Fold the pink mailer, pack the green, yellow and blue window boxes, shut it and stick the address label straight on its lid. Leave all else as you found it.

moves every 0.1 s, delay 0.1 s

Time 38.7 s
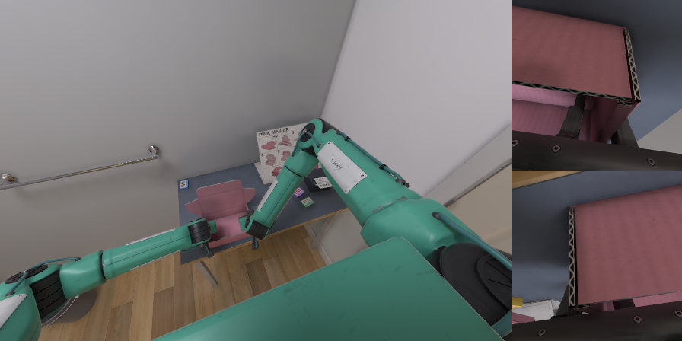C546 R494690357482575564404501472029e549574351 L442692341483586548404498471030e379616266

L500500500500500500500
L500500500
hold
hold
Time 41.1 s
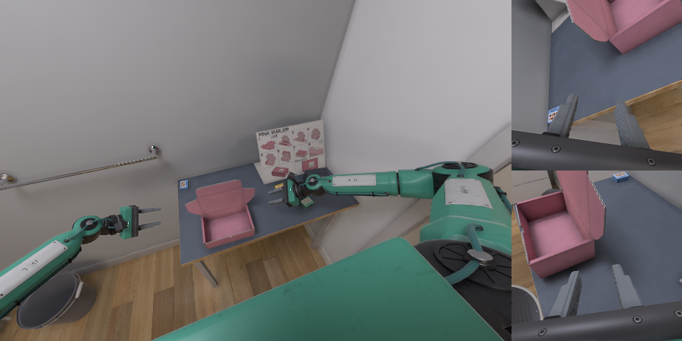C546 R519664364417555514512493599040e632584317 L399662342562554557503571430048e352603224

R511498518469536523505 L492500537502475476504
R509499521469538523500 L493500539501475477500
R505499522468539523505 L496501541499475479505
R502500523468540523500 L498502542498474480500
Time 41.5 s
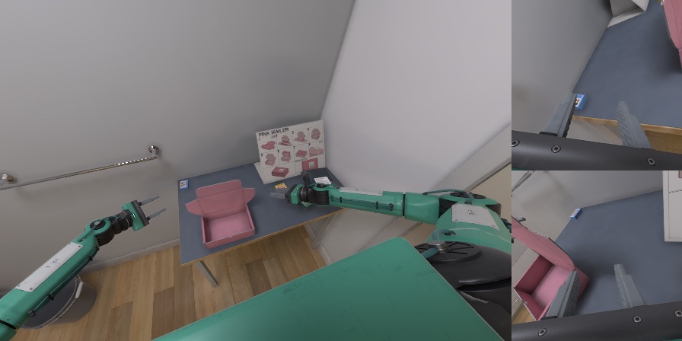C546 R524663373416538539553545571050e636598303 L395662359552532579551563441057e360616226

R500500523468540522506 L500502542496474481500
R501501523468540521500 L502503541494475482500
R503501523468540519505 L504502542492475484500
R506502522468540517500 L506503542490476485500
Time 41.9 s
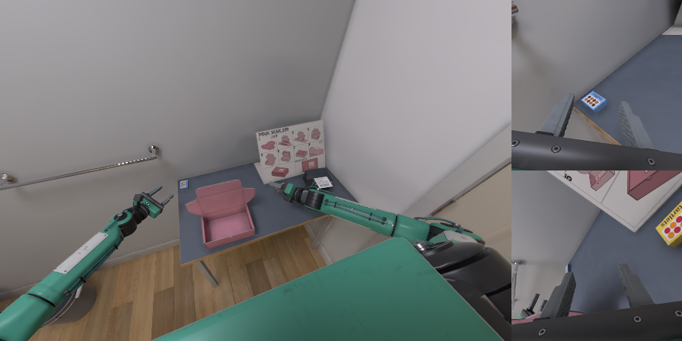C546 R525664383436539566556583505061e631616291 L395664377527528592584541463057e367622237

R508503521468541516505e460544489 L506503542488476486500
R511504520468542515500e453542496 L505506541485477487500
R512505517469541513505 L503510538482477488500
R513505516470541511500 L502514535480478488500
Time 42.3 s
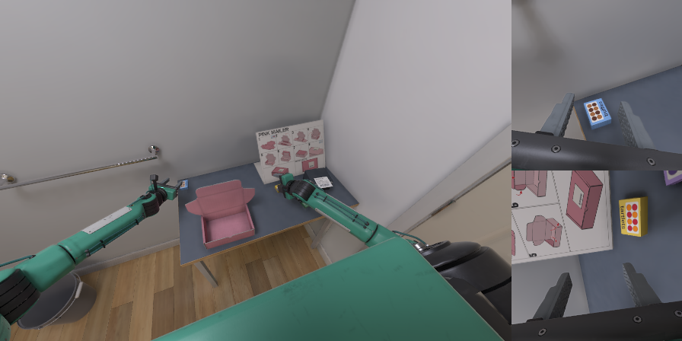C546 R530667392467561571519579441071e616633286 L397667395502542591598517490057e369609261

R513506514472540510500 L503518529478479488500e538466562
R510507512475538509500 L502522519477479489500e543478551
R508508511476535508500 L501525509477481490500e545497537
R506512509474538507500 L502519502484488492500e534507521
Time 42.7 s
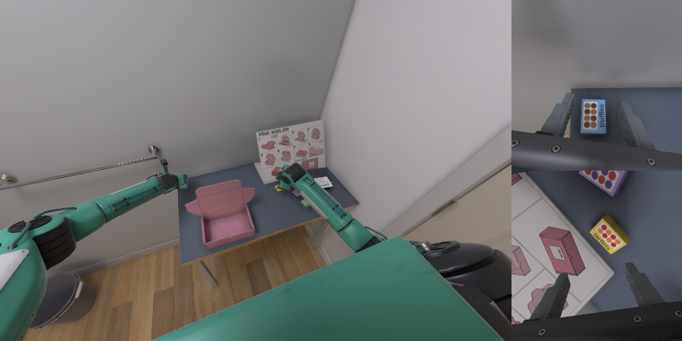C546 R536671397492584553468548418071e596642292 L397676406485569571598502518057e383595285

R505516508471543507500 L503509498493495496500
R502519505470546507500
R500518503471546507500
R499512501480532505500
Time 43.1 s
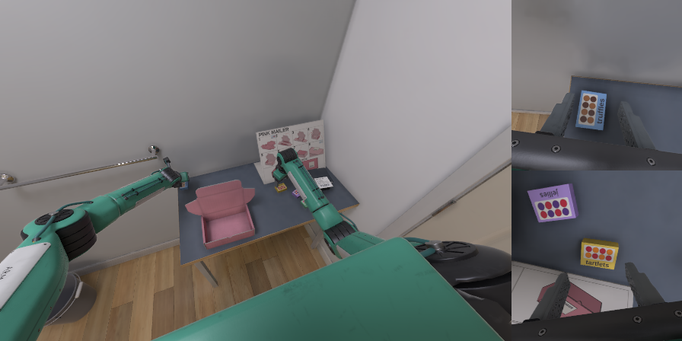C546 R538680400502599514418509443071e575642305 L398680406484577562597500526057e391596290

R500503500492512501500
R501499499499502500500
hold
R500498499
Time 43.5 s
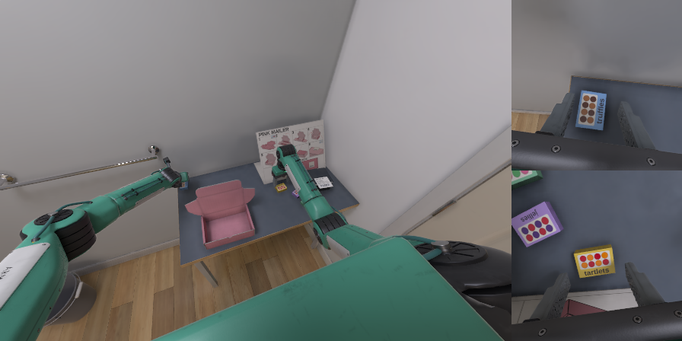C546 R538682401500600501408500460071e566639312 L398680406484577562597500526057e391596290

hold
hold
L500499498
hold
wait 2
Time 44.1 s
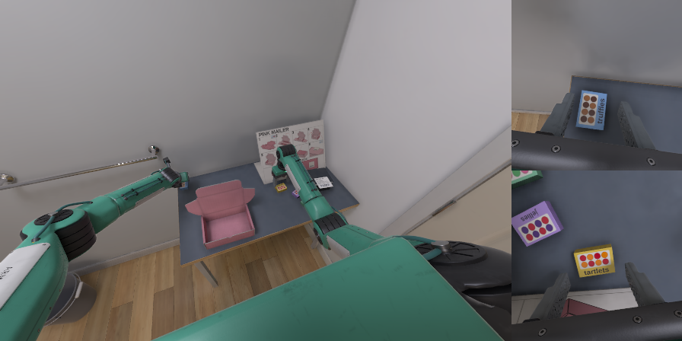C546 R538682401500600501408501460071e566639312 L398680406484577562597500526057e391596290

R502511499 L499513497500501500500
R503523498 L498527497
R502527498 L499530497500501500500
R501521499 L501520498
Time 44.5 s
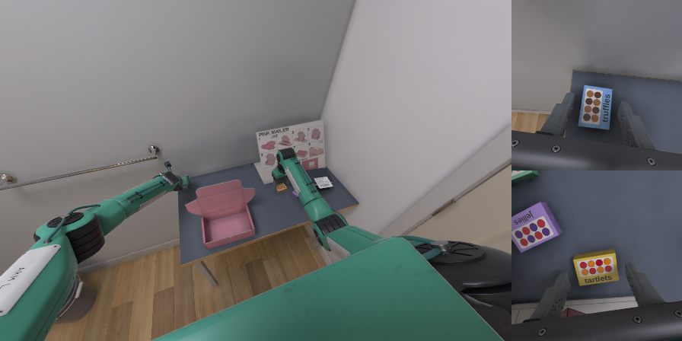C546 R539688400500600501408501460071e566639311 L397688406485577562597499525057e394600290

R500511499 L501511497
hold
R499498499500500500500
R500498499500500500497 L500498498500500500497
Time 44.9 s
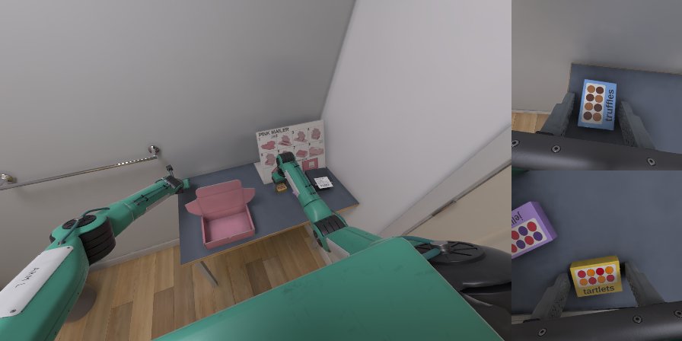C546 R539693400500600501408501460071e566640310 L397692406485577562597499524057e399604291

L500498498500500500496
R500499499500500500497
R500499499 L501498498500500500497
R500499499500500500497
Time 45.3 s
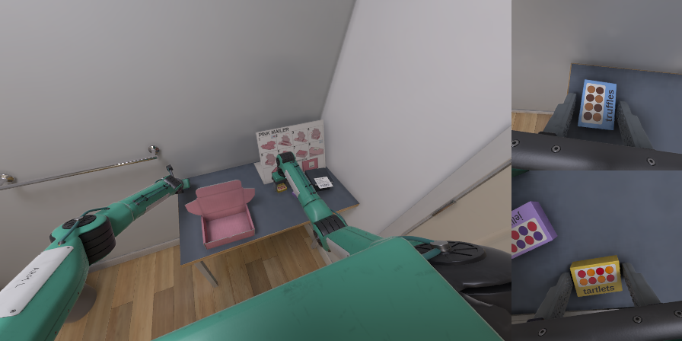C546 R539693400500600501408501460065e566640310 L397692406485577562597499524050e399604291

L501498498500500500497
R500498499500500500497
L500498497500500500497
R500499499500500500497 L500499497
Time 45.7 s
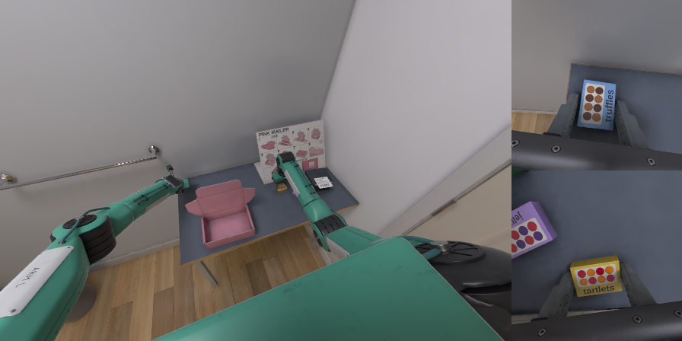C546 R539693400500600500408500460059e566640310 L397692406485577562597499524044e399604291

R500499499 L500499498501500500497
R500499499500500500497
L501499498500500500497
hold
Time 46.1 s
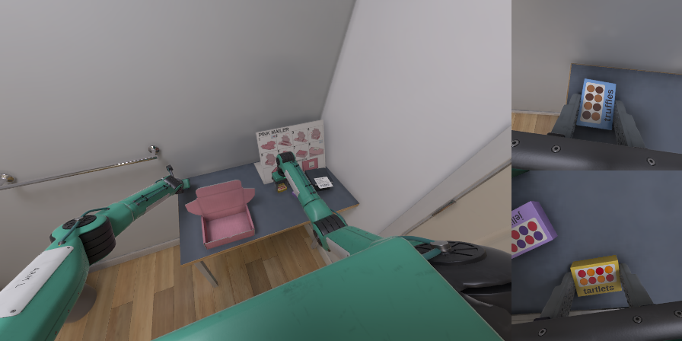C546 R539693401500600500408500460055e566640311 L397692406485576563597499524040e399604291

hold
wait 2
R500472499
R499447497500499500500
R493441486501494500500
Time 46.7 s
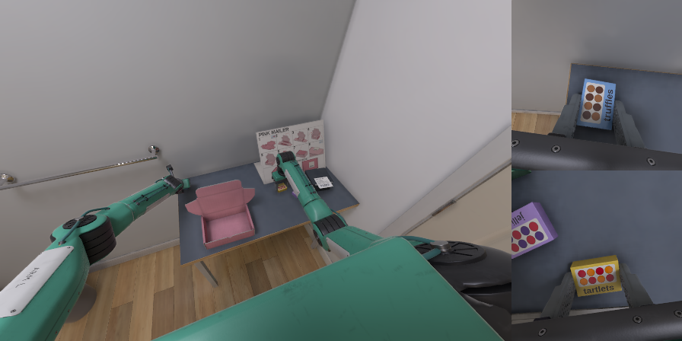C546 R539689400500600500408500460055e566639311 L397692406485577562597499524040e399604291

R486453471500489500500
R478472455500483500500
R473489446499478500500
R470498440499476500500
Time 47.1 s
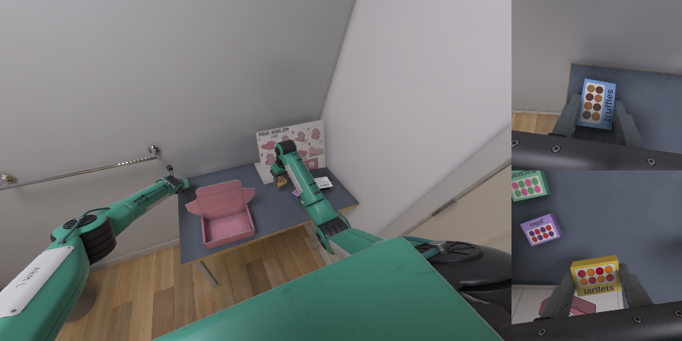C546 R533669390500600502415501447055e569642307 L397692406485577562597499524040e399604291

R470499441499476500500
R470500440499476500500
R468500442499476500500
R460500448499475500500
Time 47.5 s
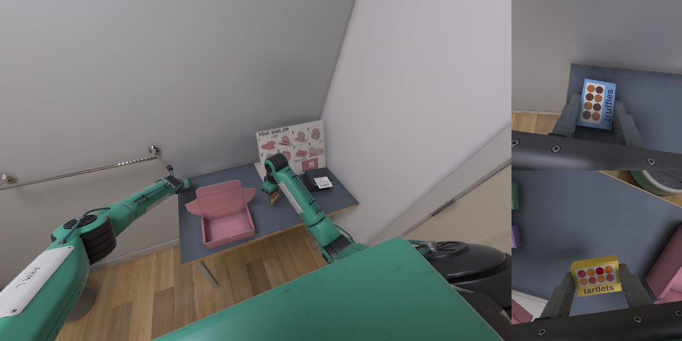C546 R521669366500600501439501421055e572648295 L397692406485577562597499524040e399604291

R452499457499474500500e490502499
R445499467500474500500
R440499474500475500500
R437500478499476501500
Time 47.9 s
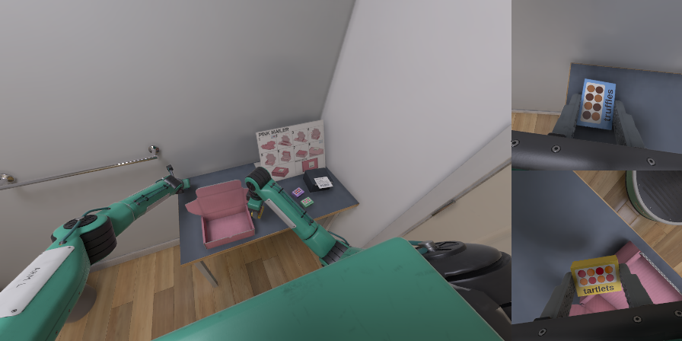C546 R501669348500600501471501404055e568650293 L397692406485577562597499524040e399604291

R437499479499476501500
R439499479500476501500
R440501480500477500500
R447512484500480500500
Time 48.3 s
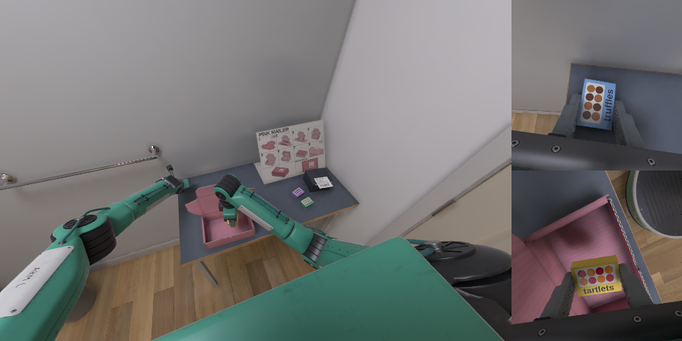C546 R475669339500600501506501400055e552647299 L397692406485577562597499524040e399604291

R458522489500484501500
R477518494500491501500
R493506498
hold
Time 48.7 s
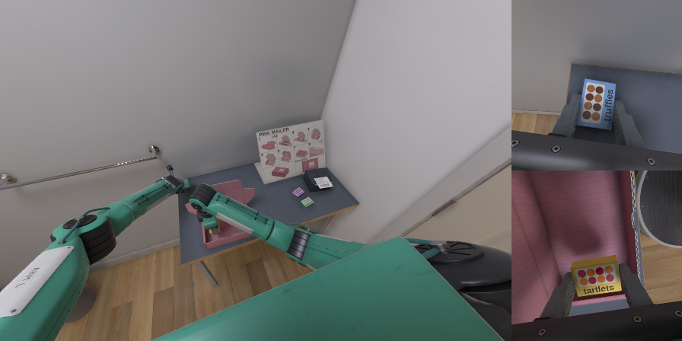C546 R457676335500600501529500404055e541644301 L397692406485577562597499524040e399604291

hold
hold
hold
R501500500
hold
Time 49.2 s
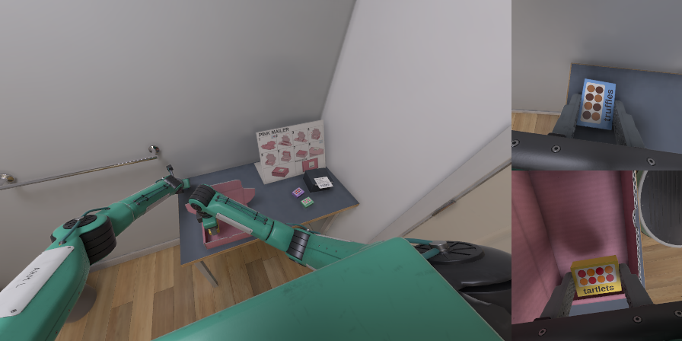C546 R457676335500600501529501404055e541644301 L397692406485577562597499524040e399604291

hold
hold
R501516499
R501532499
R501534499
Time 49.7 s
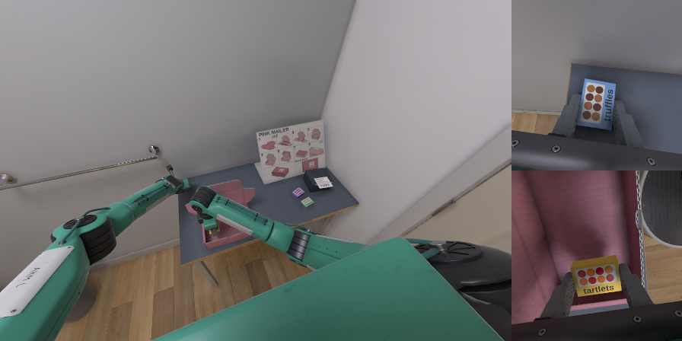C546 R457683335500600500529500404055e542645299 L397692406485577562597499524040e399604291

R501525500
R501517499
R500511499500500501509
R500504499
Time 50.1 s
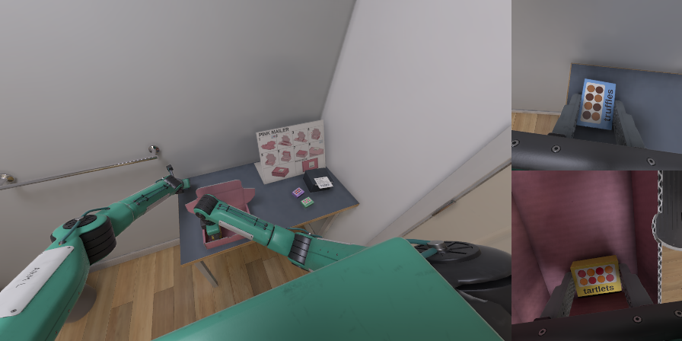C546 R457691335500600500529501404055e542646298 L397692406485577562597499524040e399604291

R501500500500500500500
R501499500
hold
hold
hold
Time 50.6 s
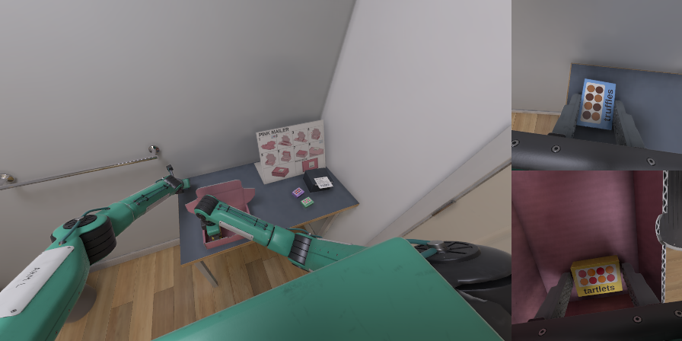C546 R457692335500600500529501404064e543646298 L397692406485577562597499524040e399604291

R501473499 L500472498
R504449500500501500500 L500446497e464468496
R518446505500506500500 L500434491500503500500e456461491
R536460509500512500503e517502502 L504442479500506500500e456466483
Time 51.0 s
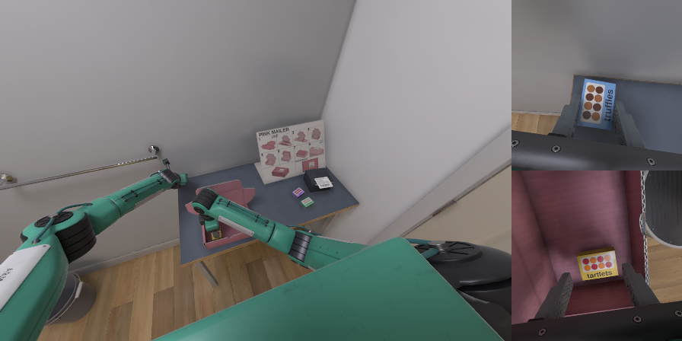C546 R458679335499600500528501404064e543645299 L397679405485577562597499524040e391597289

R551477514500516500500 L506462462500512500500e453476471
R559490517500519500500 L509481446500518500500e452483460
R562497518500520499500 L510495437500520500500e456488456
R561497517500520499503 L510498435500521500500e461488455
